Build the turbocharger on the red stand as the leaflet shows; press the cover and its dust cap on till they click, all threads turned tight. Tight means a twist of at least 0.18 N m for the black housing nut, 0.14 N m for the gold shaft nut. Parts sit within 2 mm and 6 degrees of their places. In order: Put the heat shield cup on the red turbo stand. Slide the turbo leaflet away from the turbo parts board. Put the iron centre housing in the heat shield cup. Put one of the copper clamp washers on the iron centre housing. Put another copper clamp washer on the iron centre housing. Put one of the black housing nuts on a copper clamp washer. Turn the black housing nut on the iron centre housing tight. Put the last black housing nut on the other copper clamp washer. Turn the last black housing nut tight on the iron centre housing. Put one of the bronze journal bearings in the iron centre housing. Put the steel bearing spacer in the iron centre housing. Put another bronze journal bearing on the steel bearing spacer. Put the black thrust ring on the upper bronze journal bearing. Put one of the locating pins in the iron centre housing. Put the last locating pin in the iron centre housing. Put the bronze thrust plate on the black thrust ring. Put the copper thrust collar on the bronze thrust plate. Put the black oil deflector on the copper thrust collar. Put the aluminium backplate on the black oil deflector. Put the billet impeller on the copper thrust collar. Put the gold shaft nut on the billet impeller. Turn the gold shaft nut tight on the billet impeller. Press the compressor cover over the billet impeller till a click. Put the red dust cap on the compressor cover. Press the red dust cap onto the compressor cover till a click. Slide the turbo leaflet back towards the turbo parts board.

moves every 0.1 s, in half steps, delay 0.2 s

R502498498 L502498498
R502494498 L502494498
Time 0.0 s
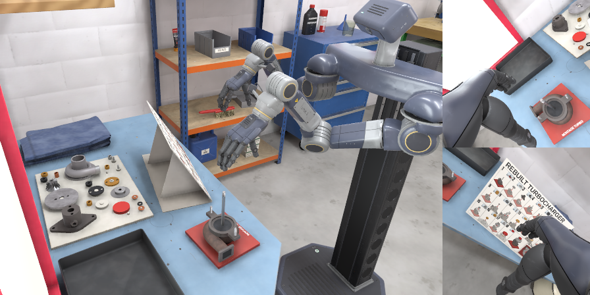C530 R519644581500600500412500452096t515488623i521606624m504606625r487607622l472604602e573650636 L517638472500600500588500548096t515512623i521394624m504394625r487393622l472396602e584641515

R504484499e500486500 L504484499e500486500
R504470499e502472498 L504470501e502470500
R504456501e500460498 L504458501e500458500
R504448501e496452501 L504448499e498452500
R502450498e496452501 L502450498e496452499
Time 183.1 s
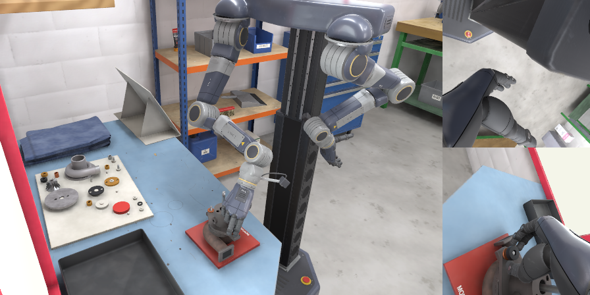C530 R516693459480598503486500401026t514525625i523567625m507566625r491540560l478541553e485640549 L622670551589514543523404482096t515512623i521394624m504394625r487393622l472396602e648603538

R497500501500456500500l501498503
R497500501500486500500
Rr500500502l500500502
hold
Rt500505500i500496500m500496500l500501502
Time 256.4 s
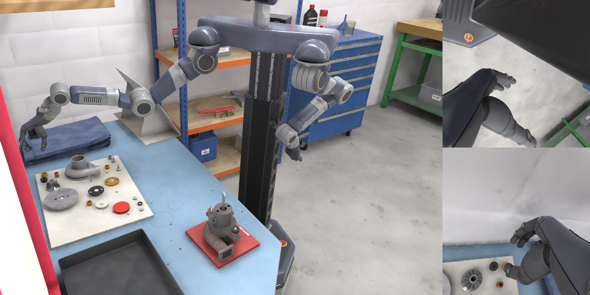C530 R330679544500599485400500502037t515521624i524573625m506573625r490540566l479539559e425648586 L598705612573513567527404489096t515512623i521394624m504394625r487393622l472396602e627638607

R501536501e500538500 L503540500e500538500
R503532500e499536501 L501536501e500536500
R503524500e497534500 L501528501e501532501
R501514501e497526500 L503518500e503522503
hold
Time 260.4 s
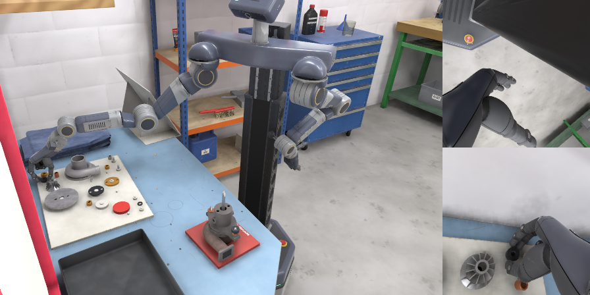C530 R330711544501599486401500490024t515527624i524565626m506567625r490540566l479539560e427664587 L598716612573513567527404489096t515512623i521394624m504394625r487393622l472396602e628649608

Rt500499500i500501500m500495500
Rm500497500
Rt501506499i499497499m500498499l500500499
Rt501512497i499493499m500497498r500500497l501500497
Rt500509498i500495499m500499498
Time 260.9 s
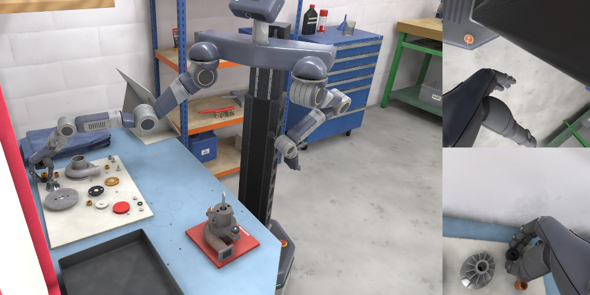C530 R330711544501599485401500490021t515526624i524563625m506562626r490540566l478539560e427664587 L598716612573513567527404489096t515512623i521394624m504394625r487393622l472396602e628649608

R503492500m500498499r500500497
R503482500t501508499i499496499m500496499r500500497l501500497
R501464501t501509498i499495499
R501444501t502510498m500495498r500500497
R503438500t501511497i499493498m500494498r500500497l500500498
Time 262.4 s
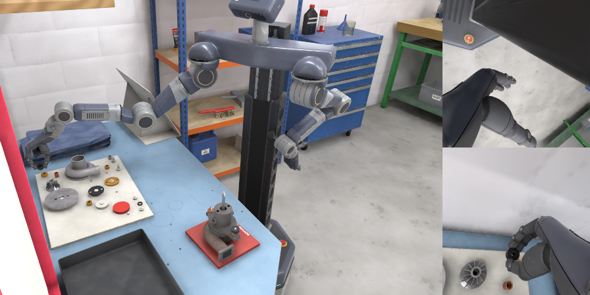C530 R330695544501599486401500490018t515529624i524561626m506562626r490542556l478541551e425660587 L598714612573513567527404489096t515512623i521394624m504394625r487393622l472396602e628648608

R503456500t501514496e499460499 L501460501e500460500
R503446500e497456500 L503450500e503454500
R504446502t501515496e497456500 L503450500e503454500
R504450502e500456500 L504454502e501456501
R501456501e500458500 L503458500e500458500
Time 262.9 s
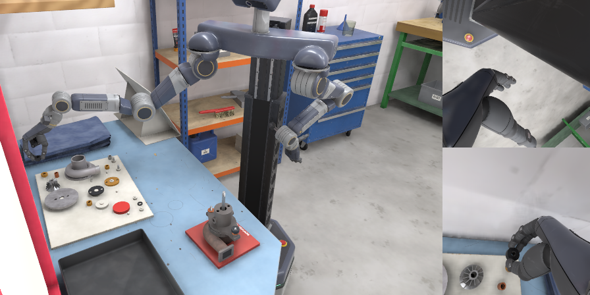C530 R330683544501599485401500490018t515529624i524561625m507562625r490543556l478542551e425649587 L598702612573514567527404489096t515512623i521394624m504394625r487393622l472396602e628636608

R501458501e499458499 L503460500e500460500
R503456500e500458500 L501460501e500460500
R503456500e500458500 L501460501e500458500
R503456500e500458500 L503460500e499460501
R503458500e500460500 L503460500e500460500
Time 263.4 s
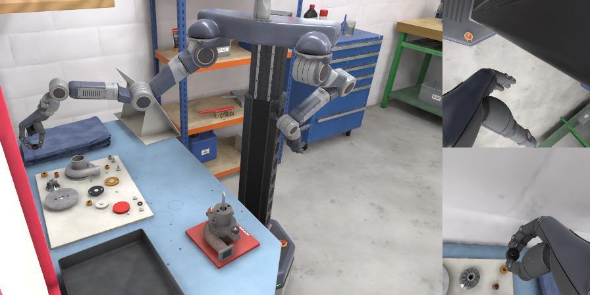C530 R330671544501599485401500490018t515529624i524561625m507562625r490543556l478542551e425637587 L598690612573513567527404489096t515512623i521394624m504394625r487393622l472396602e628624608

R503458500e500460500 L503460500e500460500
R504456502e500460500 L503460500e500460500
R504456502e500460500 L503460500e500460500
R501458501e500458500 L503462500e500460500
R501458501e500458500 L503462500e500460500
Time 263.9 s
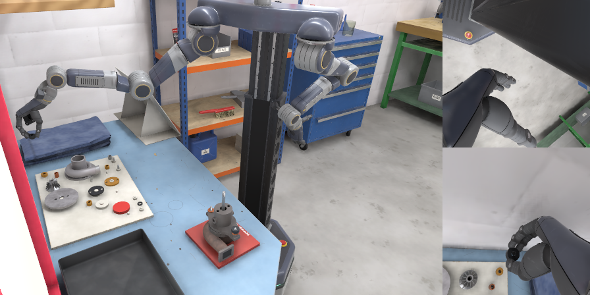C530 R330660544501599486401500490018t515529624i524561625m507562625r490543556l478542551e425626587 L598679612573513567527404489096t515512623i521394624m504394625r487393622l472396602e628613608

R503460500e500460500 L501464501e499462499
R503470500e503462500 L503472503e497466500
R504482502t503515496e503476500 L504484502e497478500
hold
hold
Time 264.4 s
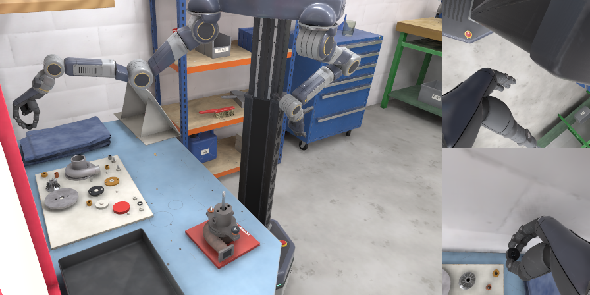C530 R330652544501599486401500490018t515529624i524561625m507562625r490543556l478542551e425616587 L598671613573513567527404489096t515512623i521394624m504394625r487393622l472396602e628604608

hold
hold
R503494500
R512494492500498500500
R538496473500490500500
R563498453500482500500
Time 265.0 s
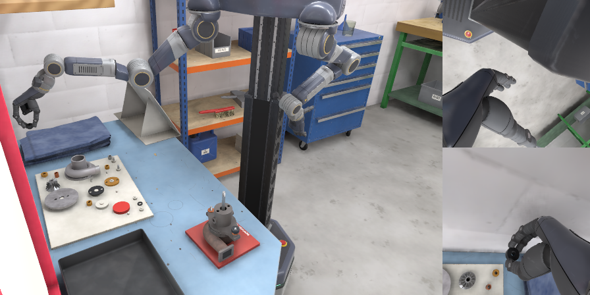C530 R330651544501599485401500490018t516529624i524561625m507562625r490543556l478542551e425616587 L598671612573513567527404489096t515512623i521394624m504394625r487393622l472396602e628604608

R579498438500478500500 L503500500
R587496433500478500500
R587498433500476500500
R586498434500476500500
R587498435499476499500
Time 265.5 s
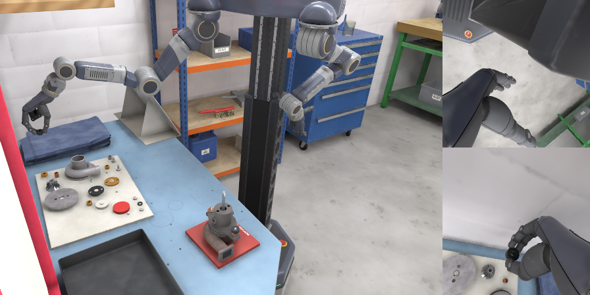C530 R349651529503599486404499472018t516529624i524561625m507562625r490543556l478542551e434626585 L598671612573513567527404489096t515512623i521394624m504394625r487393622l472396602e628604608

R589498437499476499500e523518495
R591498440501476499500
R595498447500476500500
R599496454499476499500
R601496459499476499500
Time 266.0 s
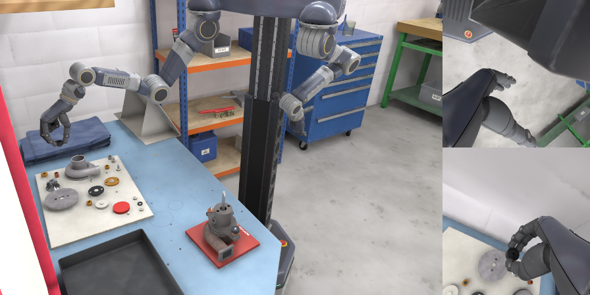C530 R373651511507599488413500451018t516529624i524561625m507562625r490543556l478542551e442632583 L598671612573513567527404489096t515512623i521394624m504394625r487393622l472396602e628604608

R601498461500476500500
R603500464501476499500
R603498464500476500500
R603498464499474499500
R602498466499476499500e516508499
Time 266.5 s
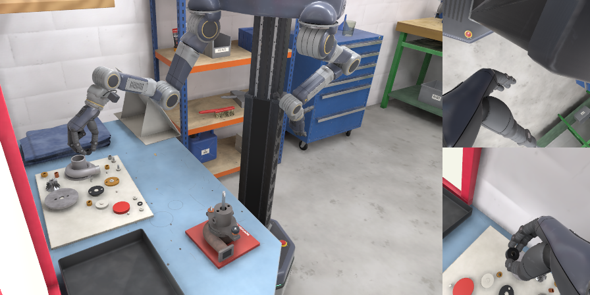C530 R402651500509599489426500432018t516529624i524561625m507562625r490543556l478542551e451638583 L598671612573513567527404489096t515512623i521394624m504394625r487393622l472396602e628604608

R602500466500476500500
R603504467500476500500t501515496i498492498
R604510471501476499500
R603520478501476499500
R600532484499474499500
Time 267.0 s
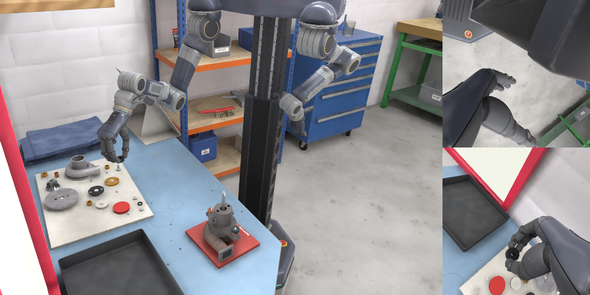C530 R430652490512599492444500417018t516529624i524561625m507562625r490543556l478542551e457640582 L598671612573514567527404489096t515512623i521394624m504394625r487393622l472396602e628604608

R597544490499474499500
R595550497500476500500
R593552498500478500500
R593554498499476499500
R593554498499476499500
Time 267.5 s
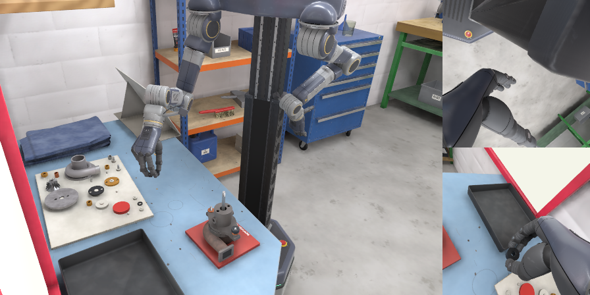C530 R458664486514599495466500406018t515529624i524561626m507562625r490543556l478542551e466644585 L598671612573514567527404489096t515512623i521394624m504394625r487393622l472396602e628604608

R593554498500476500500
R592554499500476500500
R588552501499478499500e507502505
R575544499499482499500
R554532499500486500500
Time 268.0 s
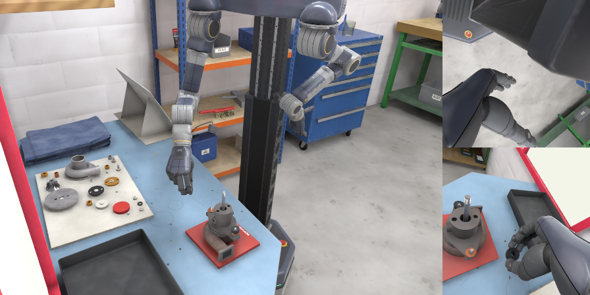C530 R484679486515599499488500401018t515529624i524561626m507562625r490543556l478542551e471646588 L598671612573514567528404489096t515512623i521394624m504394625r487393622l472396602e628604608

R528514501
hold
R499498501499500499500
hold
hold
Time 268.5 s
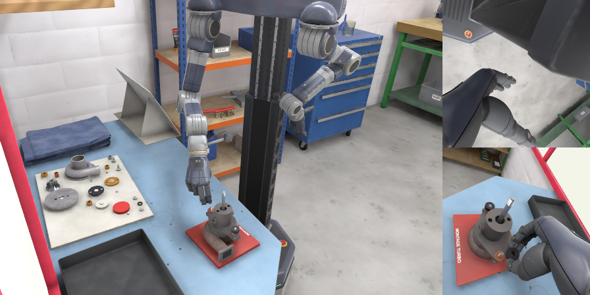C530 R494685485515599500497500400018t515529624i524561626m507562625r490543556l478542551e471646587 L598671612573514567528404489096t515512623i521394624m504394625r487393622l472396602e628604608

hold
hold
R499500501
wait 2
R510506499498500489500
R521514497495500480500
R516514499495500486500
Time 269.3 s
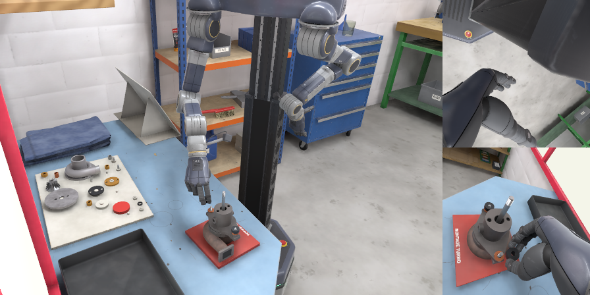C530 R494685485516599499497500400018t515529624i524561626m507562625r490543556l478542551e471646588 L598671612573514567528404489096t515512623i521394624m504394625r487393622l472396602e628604608

R504510502
R501508501
R501508501
R500508500t500515496i498491497m500494498
R499508501
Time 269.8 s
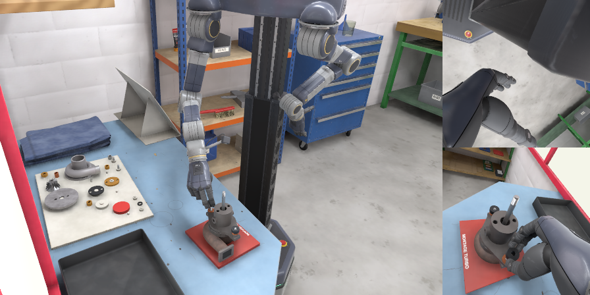C530 R497689485525597497497498400018t515529624i524561626m507562625r490543556l478542551e472646589 L598671612573514567528404489096t515512623i521394624m504394625r487393622l472396602e628604608

R499508501
R500508503
R501508501
R500506500
R499502501t503515496
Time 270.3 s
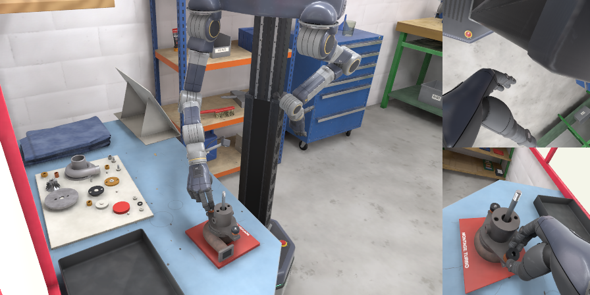C530 R497691485525597497497498400018t514529624i523561625m507563626r490543556l478542551e472646590 L598671612573514567528404489096t515512623i521394624m504394625r487393622l472396602e628604608

hold
hold
R500500503500530500500
R500500506500560500500
R500500506500570500500
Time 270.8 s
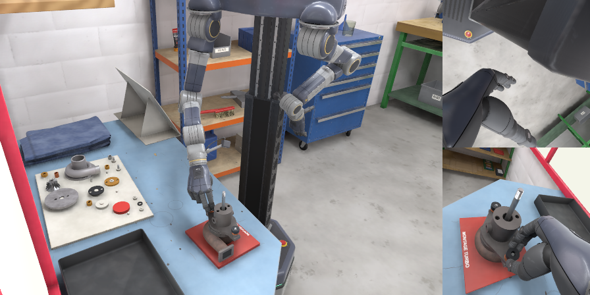C530 R497692485525597496493498400018t515529624i523561626m507562626r490543556l478542551e474647591 L599671612573514567528404489096t515512623i521394624m504394625r487393622l472396602e628604608

R501502504500570500500
R501502504500572500500
R501502504500572500500
R503502503500570500500
R503500503500570500500
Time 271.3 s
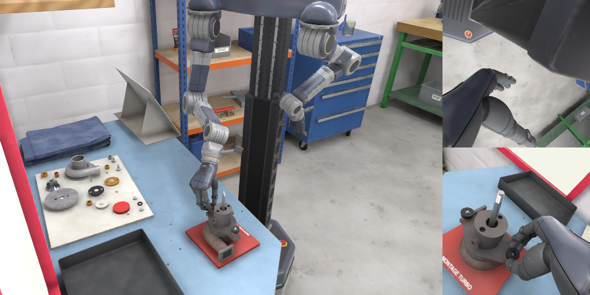C530 R497692485517597482433498425018t515529624i524561626m507563626r490543556l478542551e478647587 L599671612573514567528404489096t515512623i521394624m504394625r487393622l472396602e628604608

R501500501500572500500
R503502500500572500500
R503500500500570500500
R503500500499570499500
R501500499499570499500
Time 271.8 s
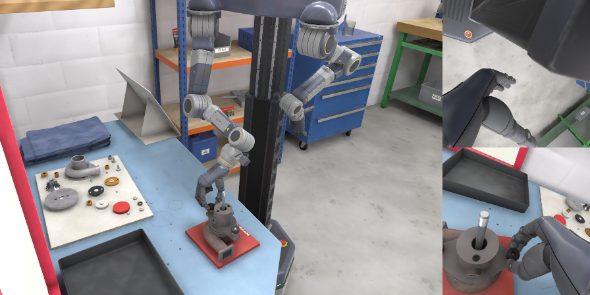C530 R497692485501597475401497484018t514529624i523561626m507562626r490543556l478542551e484641568 L599671612573514567528404489096t515512623i521394624m504394625r487393622l472396602e628604608

R501500499501566499500
R503500500501540499500
R500500500499514499500
R500500500499502499500t504514496m499493497
hold
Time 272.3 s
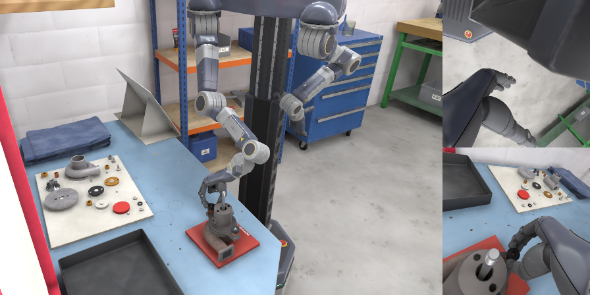C530 R497692485488597477406497535018t514529624i523561626m507563626r490543556l478542551e494632555 L599671612573514567528404489096t515512623i521394624m504394625r487393622l472396602e628604608

hold
R500500500500496500500t503511497i499493497m500495498
R500500500500488500500t501504499i500498499m500498499
R499500501504462502500t500499500i500501500m500501500
R497500500506434503500t499498500i500502500m500502500e449536548
